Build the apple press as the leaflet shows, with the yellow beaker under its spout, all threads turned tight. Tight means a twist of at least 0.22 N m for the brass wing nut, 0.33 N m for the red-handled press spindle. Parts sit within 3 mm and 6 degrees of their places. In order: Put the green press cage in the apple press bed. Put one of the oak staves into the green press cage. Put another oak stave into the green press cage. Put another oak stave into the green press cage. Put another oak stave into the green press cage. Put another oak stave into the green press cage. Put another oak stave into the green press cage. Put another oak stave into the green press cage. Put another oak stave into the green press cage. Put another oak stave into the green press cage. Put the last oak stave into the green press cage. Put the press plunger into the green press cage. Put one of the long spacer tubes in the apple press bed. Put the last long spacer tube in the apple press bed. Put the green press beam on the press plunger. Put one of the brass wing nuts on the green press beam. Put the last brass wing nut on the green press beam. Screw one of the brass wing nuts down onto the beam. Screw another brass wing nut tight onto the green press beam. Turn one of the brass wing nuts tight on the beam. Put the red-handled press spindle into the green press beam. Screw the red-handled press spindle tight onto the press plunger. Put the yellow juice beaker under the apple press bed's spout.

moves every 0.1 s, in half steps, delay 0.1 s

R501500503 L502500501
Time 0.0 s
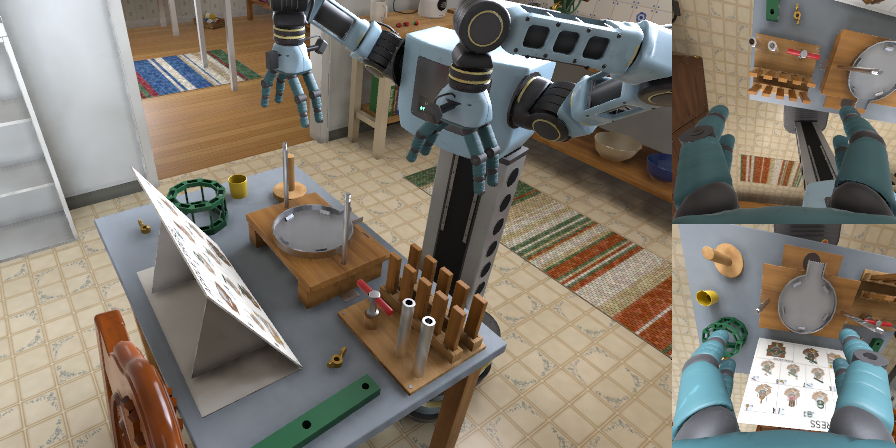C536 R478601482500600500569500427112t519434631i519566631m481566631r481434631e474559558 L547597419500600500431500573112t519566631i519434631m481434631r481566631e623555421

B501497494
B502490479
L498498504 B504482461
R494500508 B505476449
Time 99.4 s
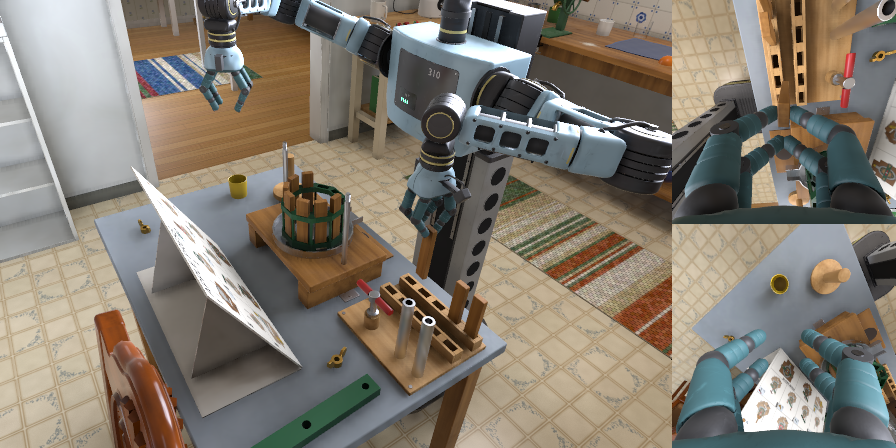C536 R438614520500600500600500496036t519474631i519526631m481526631r481474631e466572590 L543636437500600500410500456006t519511630i519489630m481495629r481506629e619588415

L399398607501538498500e350394510
L397398606500540500500e352400529
L396398608502540501500e358408543
L396398608502540501500
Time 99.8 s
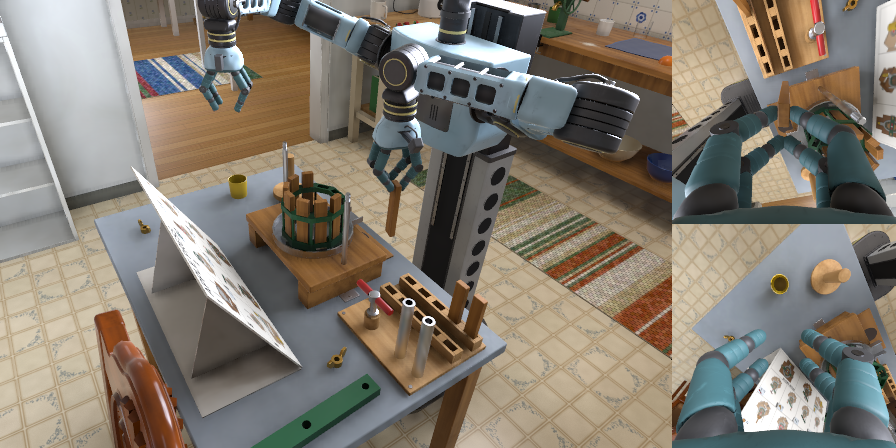C536 R438614520500600500600500496036t519474631i519526631m481526631r481474631e466572590 L527621452502600499403501475006t519511630i519489630m481495629r481506629e596572415

L396410608503540499500
L396432608503540499500
L413470592502534501500
L443518562502522501500
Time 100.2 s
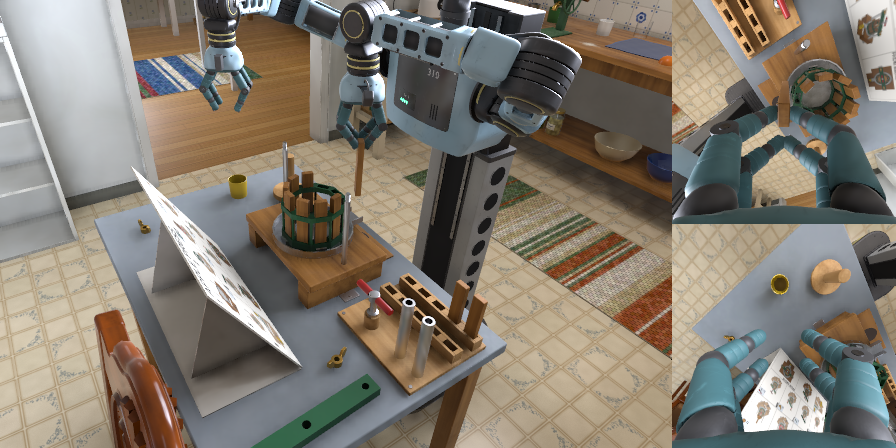C536 R438614520500600500600500496036t519474631i519526631m481526631r481474631e466572590 L511608468503600499400503496006t519511630i519489630m481495629r481506629e575561423

L472550533
L491564513
L500556504
L502536501
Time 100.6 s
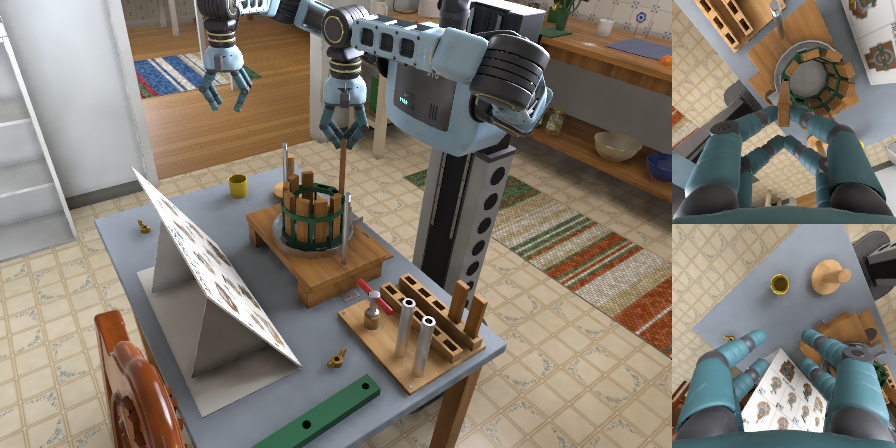C536 R438614520500600500600500496036t519474631i519526631m481526631r481474631e466572590 L505614473503600499400503503006t519511630i519489630m481495629r481506629e565561427

L502518501
hold
hold
hold
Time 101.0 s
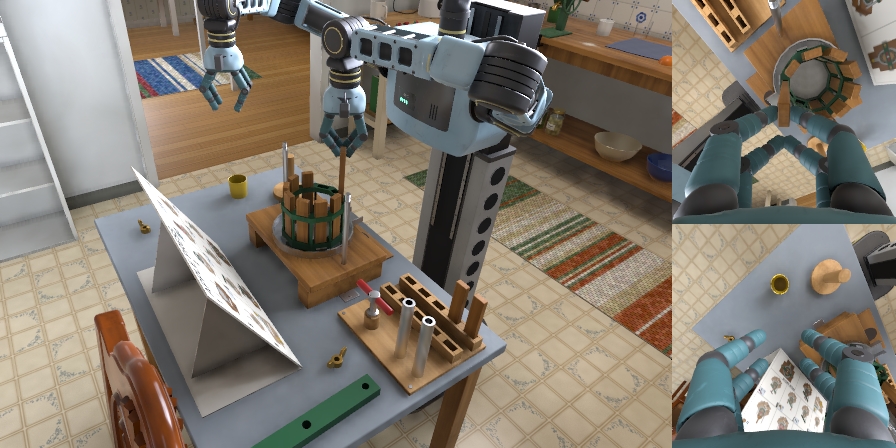C536 R438614520500600500600500496036t519474631i519526631m481526631r481474631e466572590 L505617474502600500400502503006t519511630i519489630m481495629r481506629e565563427

hold
hold
hold
L503500499
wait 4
L504498500
hold
hold
L503502499
L503504499e501496503
L503508499
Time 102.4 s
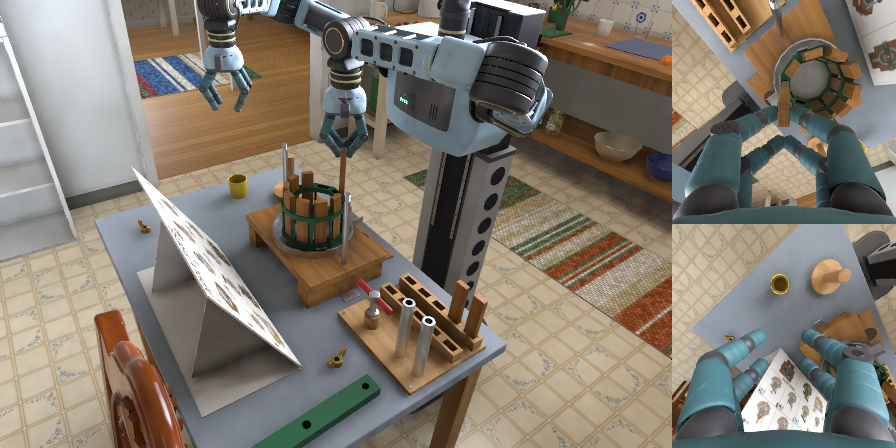C536 R438614520500600500600500496036t519474631i519526631m481526631r481474631e466572590 L506618473502600500400502503006t519511630i519489630m481495629r481506629e565563426

L503510499
L502512501
L502514501
hold
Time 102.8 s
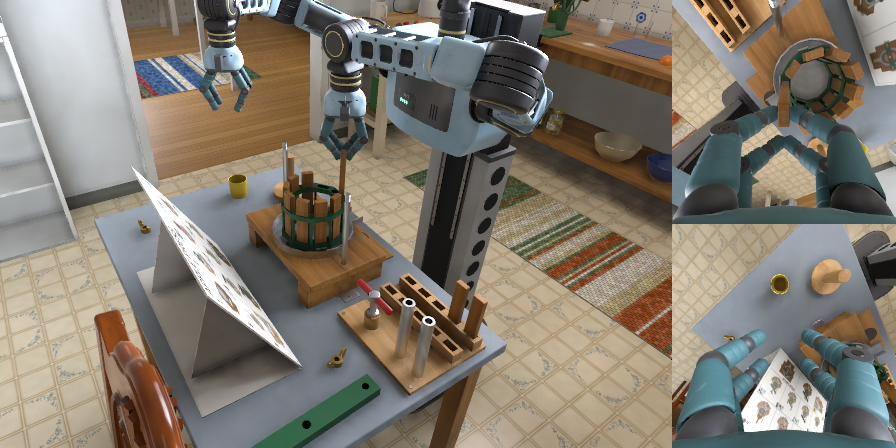C536 R438614520500600500600500496036t519474631i519526631m481526631r481474631e466572590 L506619473502600500400502503006t519511630i519489630m481495629r481506629e565563427

hold
hold
hold
L503514499
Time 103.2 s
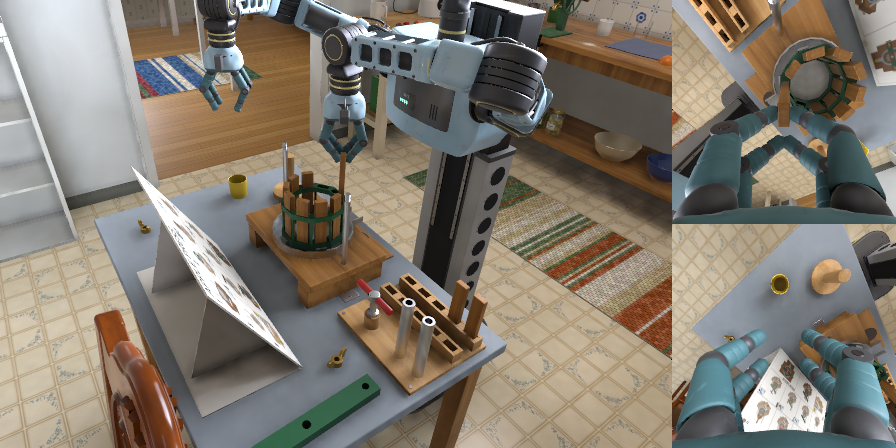C536 R438614520500600500600500496036t519474631i519526631m481526631r481474631e466572590 L506621473502600500400502503006t519511630i519489630m481495629r481506629e565563426

L503530499
L503552499t500487495
L503566499
L503570499
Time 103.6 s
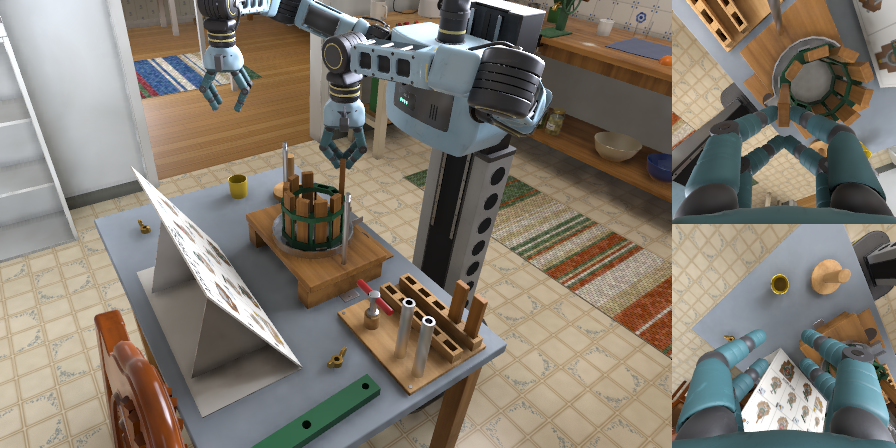C536 R438614520500600500600500496036t519474631i519526631m481526631r481474631e466572590 L506626473502600500400502503006t519511630i519489630m481495629r481506629e564564426

L504566500
L504556500t500487494m500517490r500484491
L504544502t500488495i500521489m500516491r500484492
L503534499r500485492
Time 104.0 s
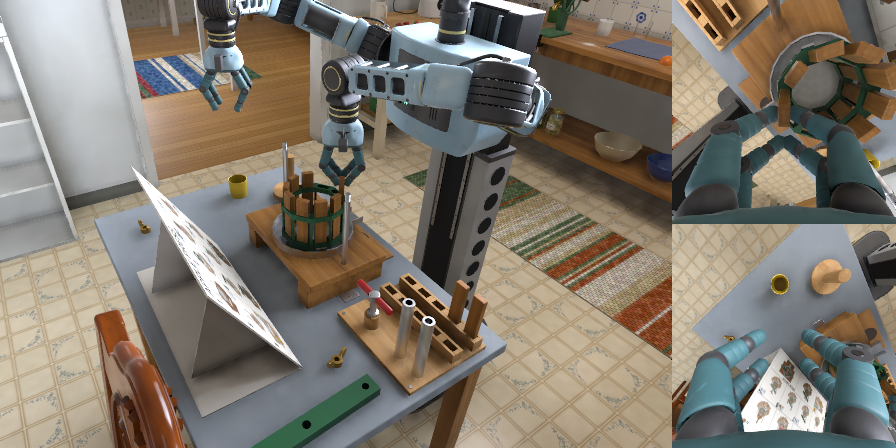C536 R438614520500600500600500496036t519474631i519526631m481526631r481474631e466572590 L506636473502600500400502503006t519511630i519489630m481495629r481506629e563568425

L502526501m500515492
L503518499
Lt500489495i500520490
hold
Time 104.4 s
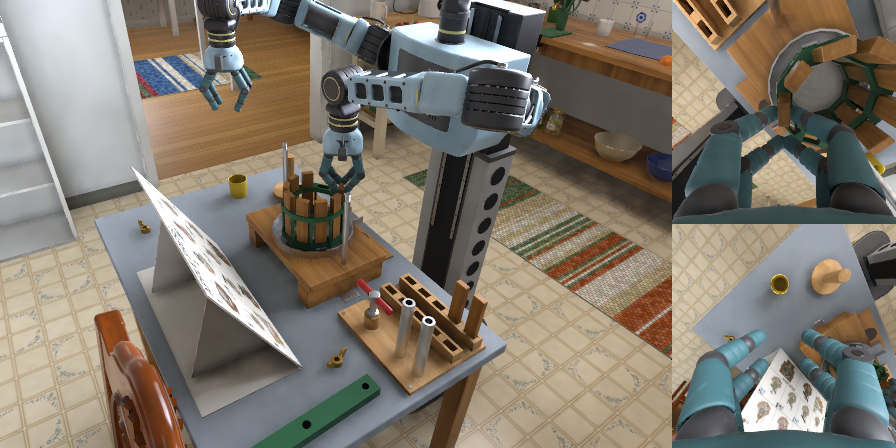C536 R438614520500600500600500496036t519474631i519526631m481526631r481474631e466572590 L506640473502600500400502503006t519511630i519489630m481495629r481506629e562570424

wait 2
Lt500494498i500510496m500508497r500492497
Lt500500501i500499500m500501500r500501500
Lt500502500i500498500m500498500r500502500
Lt500504500i500496500m500496500r500504500
Lt500507499i500494500m500491500r500508500
Lt500507500i500494500m500490501r500509501
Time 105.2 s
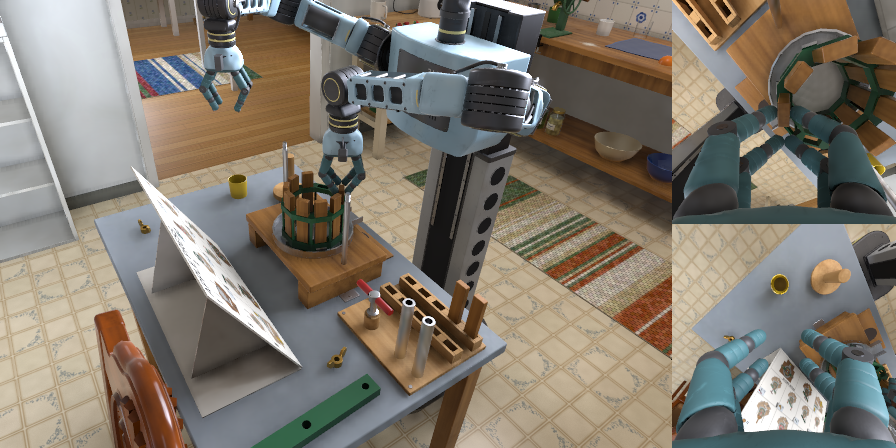C536 R438614520500600500600500496036t519474631i519526631m481526631r481474631e466572590 L506640473502600500400502503011t519513631i519486631m481493630r481508629e562571424

Lt500504500i500496500m500491501r500508501
Lm500494501r500505501
Lr500503501
Lr500502501
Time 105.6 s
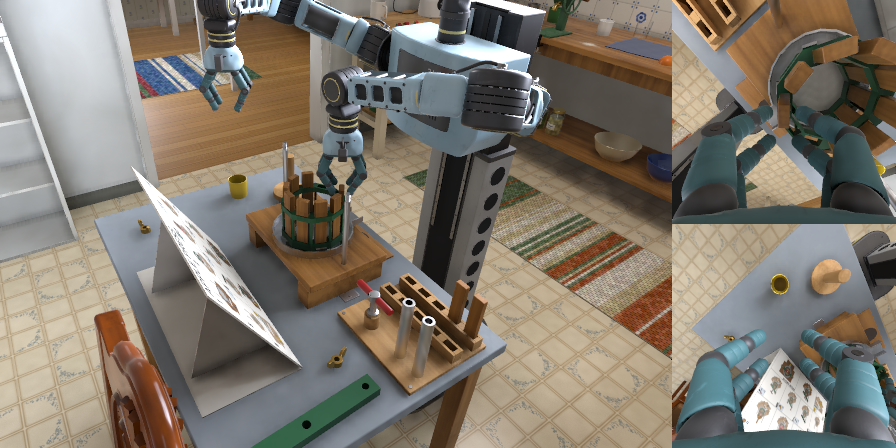C536 R438614520500600500600500496036t519474631i519526631m481526631r481474631e466572590 L506640473502600500400502503023t519519631i519481631m481482631r481518630e562571424

L502484501
L502460501
L521444482502494501500
L554442449500484500500e575482469
L585456416502474501500e618494451
